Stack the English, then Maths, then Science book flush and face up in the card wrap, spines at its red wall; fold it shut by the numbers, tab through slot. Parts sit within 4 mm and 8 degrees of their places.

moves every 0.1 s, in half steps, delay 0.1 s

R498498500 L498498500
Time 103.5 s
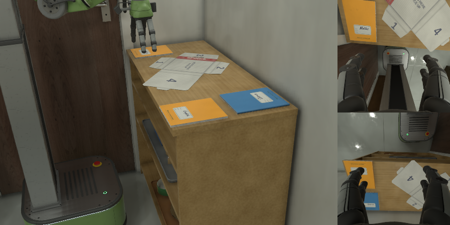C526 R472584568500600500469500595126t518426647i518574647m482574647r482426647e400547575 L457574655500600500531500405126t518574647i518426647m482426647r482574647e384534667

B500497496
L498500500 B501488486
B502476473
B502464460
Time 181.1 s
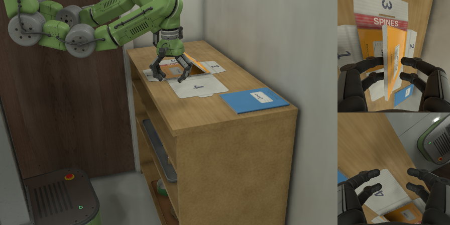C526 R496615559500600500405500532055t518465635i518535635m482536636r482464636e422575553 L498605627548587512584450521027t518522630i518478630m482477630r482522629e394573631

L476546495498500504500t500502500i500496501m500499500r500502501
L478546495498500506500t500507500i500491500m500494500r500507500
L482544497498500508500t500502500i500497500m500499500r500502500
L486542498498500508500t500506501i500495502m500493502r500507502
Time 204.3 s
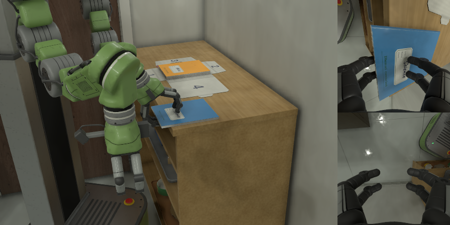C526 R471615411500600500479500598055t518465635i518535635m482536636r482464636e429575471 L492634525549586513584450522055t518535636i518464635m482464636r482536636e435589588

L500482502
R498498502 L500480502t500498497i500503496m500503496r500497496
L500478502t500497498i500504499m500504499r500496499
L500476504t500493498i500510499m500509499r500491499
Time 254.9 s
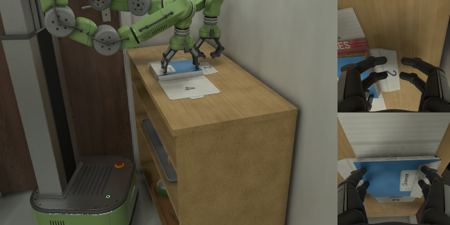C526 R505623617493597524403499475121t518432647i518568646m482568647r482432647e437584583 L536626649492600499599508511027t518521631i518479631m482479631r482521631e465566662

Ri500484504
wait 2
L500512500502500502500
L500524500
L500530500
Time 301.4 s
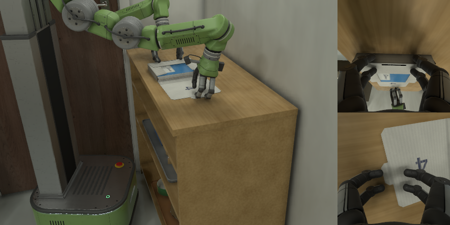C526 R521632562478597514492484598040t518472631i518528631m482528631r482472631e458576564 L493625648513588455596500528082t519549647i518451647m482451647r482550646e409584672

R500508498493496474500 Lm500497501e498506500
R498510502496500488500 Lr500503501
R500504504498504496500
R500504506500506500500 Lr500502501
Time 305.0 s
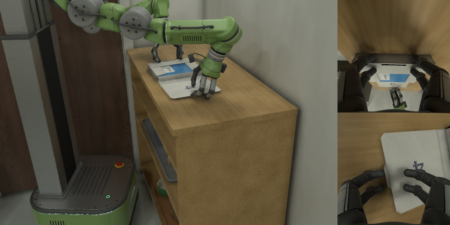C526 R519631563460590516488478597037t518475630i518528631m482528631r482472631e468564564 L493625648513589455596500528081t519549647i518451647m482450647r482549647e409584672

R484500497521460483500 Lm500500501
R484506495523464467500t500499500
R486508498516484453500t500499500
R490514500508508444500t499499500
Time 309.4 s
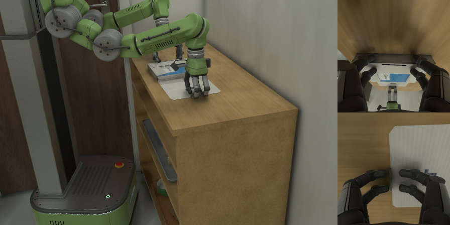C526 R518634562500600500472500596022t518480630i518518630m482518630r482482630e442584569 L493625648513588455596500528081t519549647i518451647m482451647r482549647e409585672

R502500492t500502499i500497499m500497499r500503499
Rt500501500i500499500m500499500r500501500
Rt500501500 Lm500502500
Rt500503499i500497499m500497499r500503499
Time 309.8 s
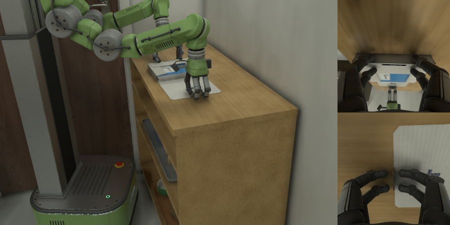C526 R518634560500600500472500596020t518481630i518517630m482517630r482483630e443584568 L493625648513588455596500528081t519549647i518451647m482451647r482549647e409585672

Rt500504500i500497500m500497500r500503500
Rt500505501i500496501m500496501r500504501
Rt500504501i500496501m500496501r500504501
Rt500504500i500496500m500496500r500504500
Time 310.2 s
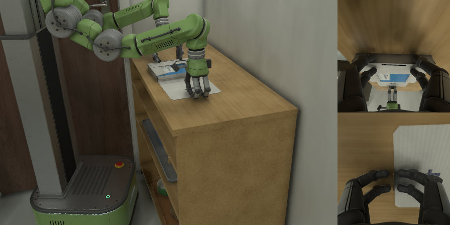C526 R518634560500600500472500596013t518485630i518514630m482514630r482486630e443584568 L493625648513589455596500528081t519549647i518451647m482451646r482549647e409585672

Rt500504500i500495500m500495500r500505500
Rt500504500i500495500m500495500r500505500
Rt500504500i500495500m500495500r500505500
Rt500504500i500495500m500495500r500505500
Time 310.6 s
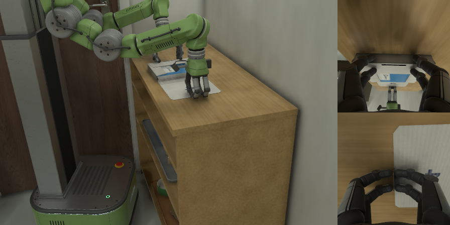C526 R518634560500600500472500596003t518490631i518509631m482509631r482491631e443584568 L493625648513589455596500528081t519549647i518451647m482451646r482549647e409585672

Rt500504500i500499500m500500499r500500499
Rt500500499i500498498m500497498r500503498
Rt500502497i500494496m500494496r500506496
Rt500504496i500491494m500491495r500509495
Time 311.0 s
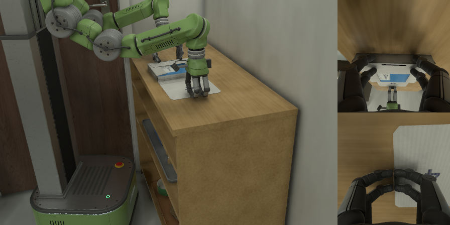C526 R518634560500600500472500596000t518493631i518508631m482508631r482493631e442584568 L493625648513589455596500528081t519549647i518451647m482451646r482549647e409585672

R498494500498500500500
R500490500496500500500
R498476502492500498500t500503498
R498460504488498496500
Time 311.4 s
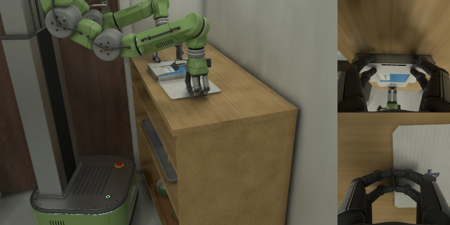C526 R518633560500600499472501596000t518493630i518507630m482507630r482494630e442584569 L493625648513589455596500528081t519549647i518451647m482451646r482549647e409585672

R496442510480498495500
R495430518476500493500 Lm500503501
R493422528472500493500
R489420536472500493500
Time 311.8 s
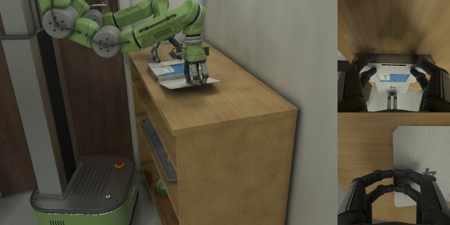C526 R518622562505599486472515595000t518493630i518507630m482507630r482494630e441581572 L493625648513589455596500528081t519549647i518451647m482451646r482549647e409585672

R486424544470500493500
R484428551470500493500
R484434557470500493500
R482440561472500493500
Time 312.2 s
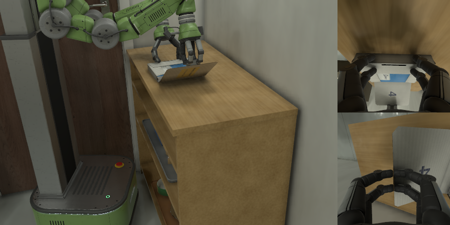C526 R515605570511593465474537589000t518493630i518506630m482506630r482493630e438576580 L493625648513589455596500528081t519549647i518451647m482451646r482549647e409585672

R482450563474500493500
R484460557476500495500
R486474544482500497500
R491484528490500498500
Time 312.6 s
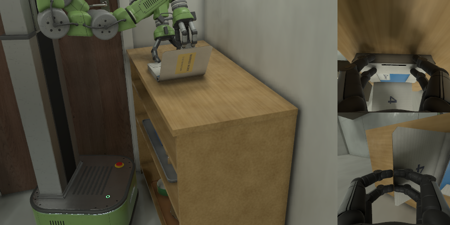C526 R512594582516584448477555581000t518493630i518506630m482506630r482493630e436570588 L493625648513589455596500528081t519549647i518451647m482451646r482549647e409585672

R496494514496500500500
R498498506498498500500
hold
R500500500
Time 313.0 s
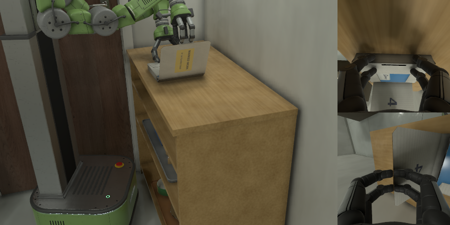C526 R511592586517581443478559577000t518493630i518506630m482506630r482493630e435568590 L493625648513588455596500528081t519549647i518451647m482451646r482549647e409585672

hold
hold
Rt500501500i500494497m500494497r500507497
Rt500492508i500504507m500504507r500497507
Rt500469518i500532519m500532519r500469519 Lr500498501
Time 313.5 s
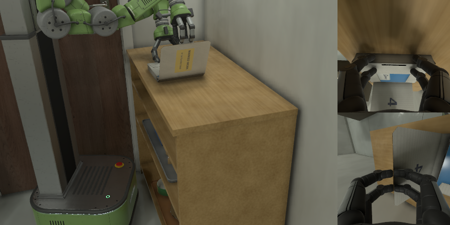C526 R511592586517581443477559577000t518491632i518507632m482507632r482492632e435568590 L493625648513588455596500528081t519549647i518451647m482451646r482549647e409585672

Rt500451518i500557517m500557517r500448518
Rt500448508i500558507m500558507r500442507 Lm500503502
Rt500464499i500538498m500538498r500461498
Rt500481497i500518497m500518497r500480496
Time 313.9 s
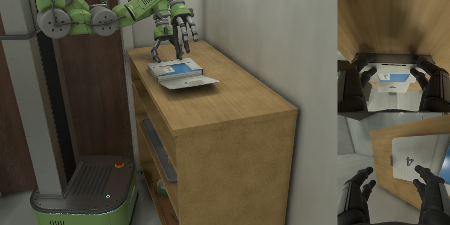C526 R511592586517581443477559577108t518439649i518563649m482563649r482439650e435568590 L493625648513588455596500528081t519549647i518451647m482451647r482549647e409585672

Rt500494499 Lm500503501
Rt500498499m500502499
Rt500499500
R500500492502500500500 Lm500503500r500499500
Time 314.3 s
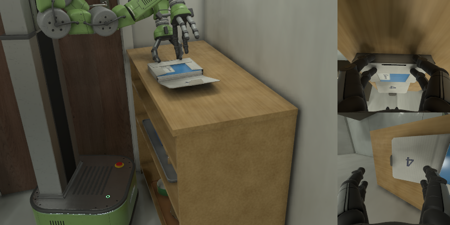C526 R511592586517581443477559577126t518427647i518574647m482573647r482427647e435568590 L493625648513588455596500528081t519549647i518451647m482451647r482549647e409585672

R505498476508500502500m500501500
R514496450518500507500
R525494415532502509500
R532496391540500511500 Lr500498500
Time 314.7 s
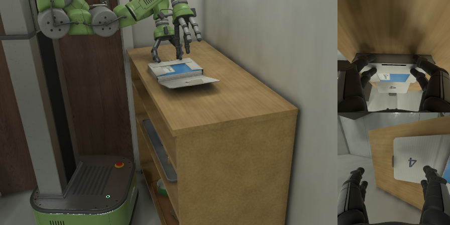C526 R513591579514586451475551583126t518426647i518574647m482574647r482427647e436568587 L493625648513588455596500528081t519549647i518451647m482451647r482549647e409585672

R534502377544500512500
R534514375544500512500
R534536381542500511500
R530558395536500509500
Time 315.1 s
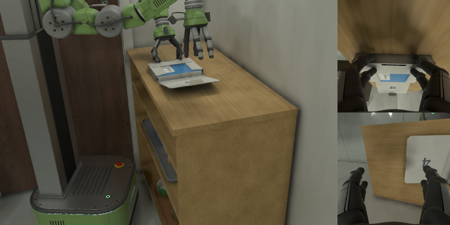C526 R520594554505598481472520594126t518426647i518574647m482574647r482427647e446564572 L493625648513588455596500528081t519549647i518451647m482451647r482549647e409585672

R521576419528500507500
R514588446518500505500
R507598476508500500500
R500600496
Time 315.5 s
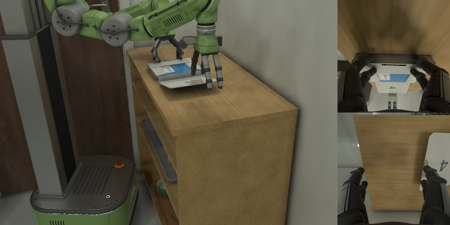C526 R525613538499600500472499596126t518426647i518574647m482574647r482427647e454571558 L493625648513589455596500528081t519549647i518451647m482451646r482549646e409585672

R496598508
R495580516
R491538530500500500500
R489498538510500502500
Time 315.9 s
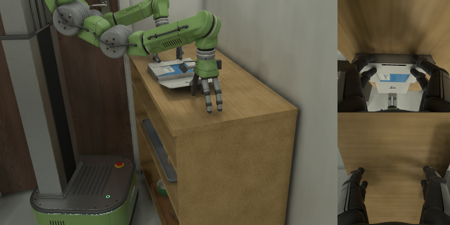C526 R524629541500600500472499596126t518426647i518574647m482574647r482427647e450580560 L493625648513589455596500528081t519549647i518451647m482451646r482549646e409585672

R491476534532500509500
R493466528550500514500
R491462532555500516500
R486458544550500514500
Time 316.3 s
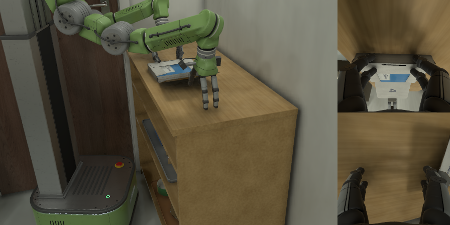C526 R522624548493597525473474593126t518426647i518574647m482574647r482427647e453576556 L493625648513589455596500528081t519549647i518451647m482451646r482549646e409585672

R482444557534500509500
R478436569516500505500
R475434583506500502500
R473440591
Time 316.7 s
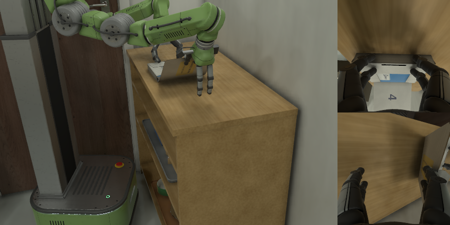C526 R518612561488589544475454585126t518426647i518574647m482574647r482427647e454568555 L493625648513589455596500528081t519549647i518451647m482451646r482549646e409585672

R471448595
R471458597
R470470603
R470484605
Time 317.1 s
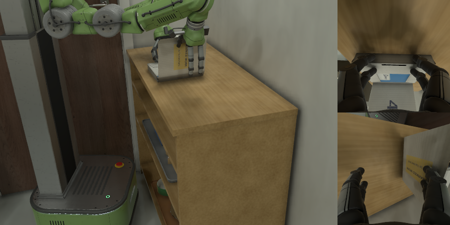C526 R511601584488589544475454585126t518426647i518574647m482574647r482427647e445562567 L493625648513589455596500528081t519549647i518451647m482451646r482549646e409585672

R468500605e469502541 Le496504500
R470516601
R473534595
R475550583
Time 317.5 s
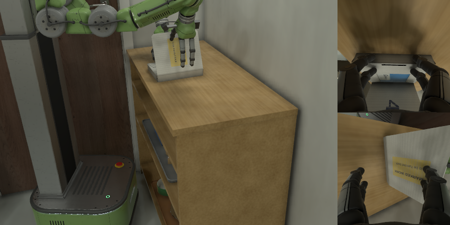C526 R506603603487589544475454585126t518426647i518574647m482574647r482427647e440564573 L493625648513589455596500528081t519549647i518451647m482451646r482549646e409585672

R480558569
R482558555
R487552538
R491542524498500498500
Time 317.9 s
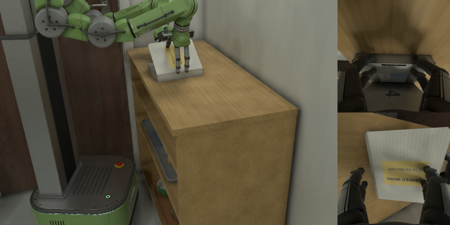C526 R501615617487589545475454585126t518426647i518574647m482574647r482427647e436575578 L493625648513588455596500528081t519549647i518451647m482451646r482549646e409585672

R496526514492500496500
R498512506490500496500
hold
R498500500498500500500
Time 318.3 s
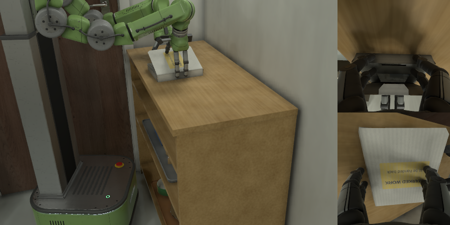C526 R501620620489591540474458587126t518426647i518574647m482574647r482427647e434578580 L493625648513588455596500528081t519549647i518451647m482451646r482549646e409585672

hold
Lr500498501
L496510502
L496506506504500500500
R500500500498500500500 L494500514508500502500m500503501e500506500
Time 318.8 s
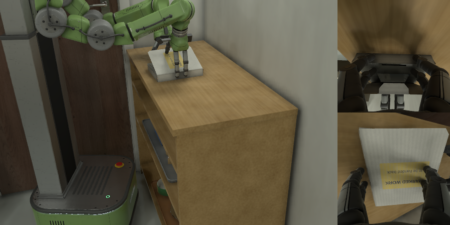C526 R501620620488591540474458587126t518426647i518574647m482574647r482427647e434578580 L492625648513589455596500528081t519549647i518451647m482451647r482549647e409585672

R500502502494500498500 L491492526516500505500e504502500
R498506504488500496500 L489486532522500507500r500497500
R496510506480500493500 L489486534528500507500r500498500
R496512506476500493500 L487496534532500509500m500501500r500501499
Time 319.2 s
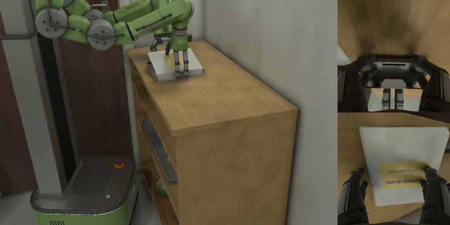C526 R501621620490593534474464590126t518426647i518574647m482574647r482427647e434578581 L491623654510594466596500528081t519549647i518451647m482453647r482547647e410584672

R496508504480500493500 L487506538532500509500
R496508502488500496500 L491518530528500507500m500498499
R498506502494500498500i500499500 L496528510522500505500r500501500
L500528492
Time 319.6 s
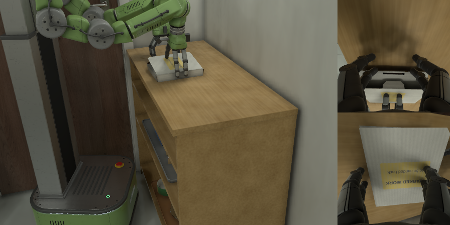C526 R501623621494597523473476593126t518426647i518574647m482574647r482427647e432578584 L489626661504599486596500528082t519549647i518451647m482453647r482548646e411581671

L505514482498500500500
Ri500499500 L505500480490500498500m500499500
L502496486490500498500
Rm500499500 L500496492494500498500
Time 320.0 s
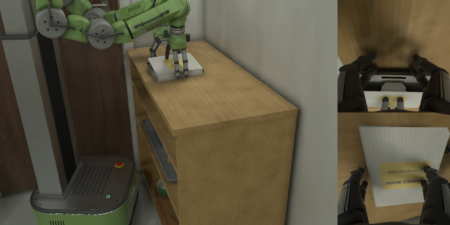C526 R501623621494597523473477593126t518426647i518574646m482574647r482427647e432578584 L490629657504599485596500528082t519549647i518451647m482452647r482549646e412583671

hold
hold
L498500500m500499500
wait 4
R498500498
hold
hold
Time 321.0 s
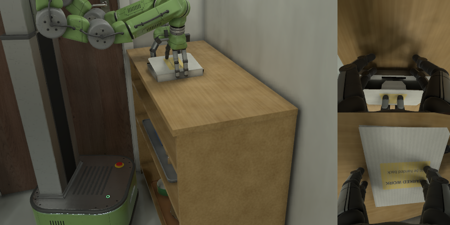C526 R501623621494597522473477593126t518426647i518574646m482574646r482427647e432578584 L490629657505598483596500528081t519549647i518451647m482451647r482549646e412583671

hold
L498498498
L498498496
hold
L500500498
hold
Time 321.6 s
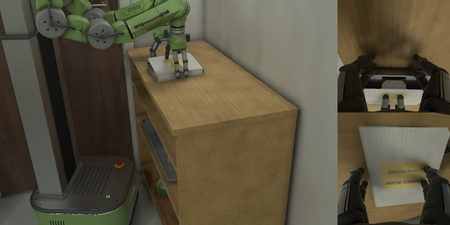C526 R501623621494597522473477593126t518426647i518574646m482574646r482427647e432578584 L490628656505598483596500528081t519549647i518451647m482451647r482549646e412583671

hold
hold
Lm500501500
hold
Ri500499501
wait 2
R498500500498500500500
R498502500496500500500
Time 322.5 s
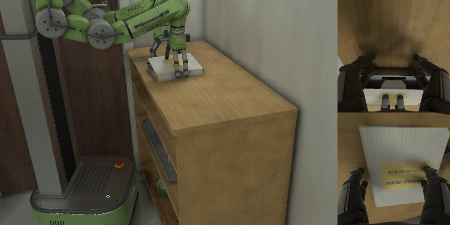C526 R501623620494597522473477593126t518426647i518574647m482574646r482427647e432578584 L490629656505598483596500528081t519549647i518451647m482451647r482549646e412583671

R498502500496500500500
R498502500496500498500
R498502500496500498500
R496502500496500498500
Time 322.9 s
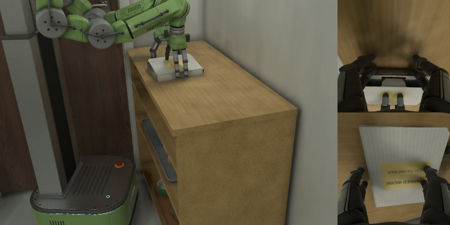C526 R501624621494598520472479594126t518426647i518574647m482574646r482427647e432578584 L490629656505598483596500528081t519549647i518451647m482451647r482549646e412583671

R498502500i500498500
R498500500498500500500
hold
hold
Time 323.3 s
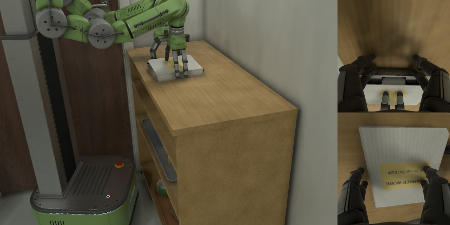C526 R500624621495598518472481594126t518426647i518573647m482574646r482427647e432578585 L490629656505598483596500528081t519549647i518451647m482451647r482549646e412583671

hold
R498502500498500500500 L498498498
R498502500496500498500 L498498496
R498502500494500498500i500500501 L500498494
R498502500494500498500
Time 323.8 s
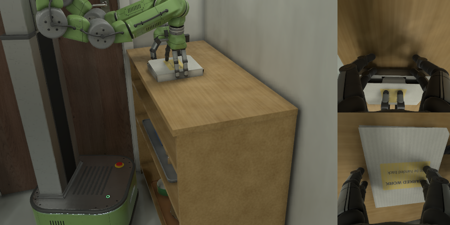C526 R500624621495599516472483595126t518426647i518573646m482574646r482427647e432578585 L490629656505598483596500528081t519549647i518451647m482451647r482549646e412583671

R498504498494500498500 L500500496m500499500
R498504496494500498500m500500501 L500500496
R498504498494500498500i500499499m500500501
R498504500494500498500m500499500
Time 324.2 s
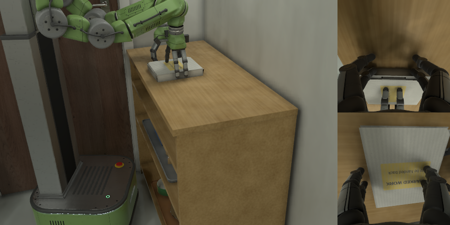C526 R501625620497599512472488595126t518426647i518574647m482575647r482427647e432578586 L490629655505598483596500528081t519549647i518451647m482451647r482549647e412583671

R498504500492500498500m500499500
R498506500492500498500
Ri500499501
R498504500496500500500
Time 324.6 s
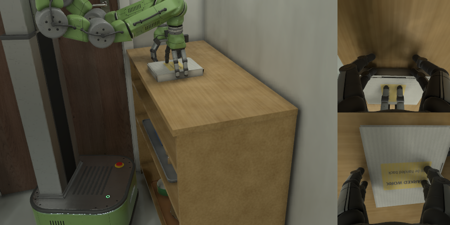C526 R501625620498600509472491596126t518426647i518575645m482575646r482427647e432577586 L490629655505598483596500528081t519549647i518451647m482451647r482549647e412583671

Rm500498501
Ri500498502m500497501 Lm500501500
hold
Rm500497501
Ri500497501m500497501
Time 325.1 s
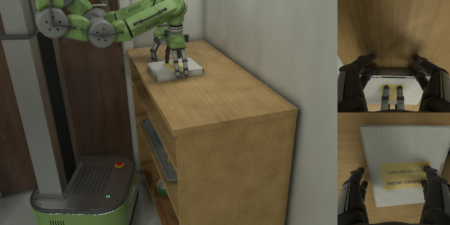C526 R501625620498600508472491596126t518426647i518575647m482575646r482427647e432577587 L490629655505598483596500528081t519549647i518451647m482451646r482549647e412583671

R498504498502500500500 L498498502
R498500498506500502500m500497501 L498498504
R498496498506500502500 Lm500500501
R498494498508500502500 Lm500499500
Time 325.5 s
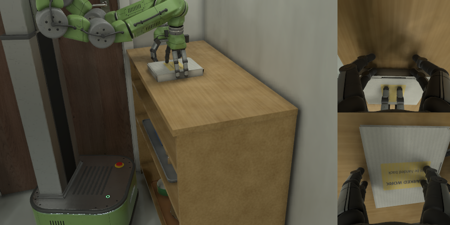C526 R501625620496599512472488595126t518426647i518573647m482573647r482427647e432578586 L490629656505598483596500528081t519549647i518451647m482452647r482549647e412583671

R498492496508502500500i500501500m500501500
R498494498506502500500i500501499
R498496500504500500500i500501499
L498500500
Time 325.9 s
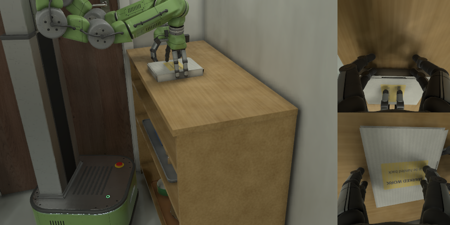C526 R500624620495598517473483595126t518426647i518573647m482574647r482427647e432578585 L490628656505598483596500528081t519549647i518451647m482451647r482549647e412583671

hold
Ri500501500
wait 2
R500490498 L488498500
R502480498 L476496499
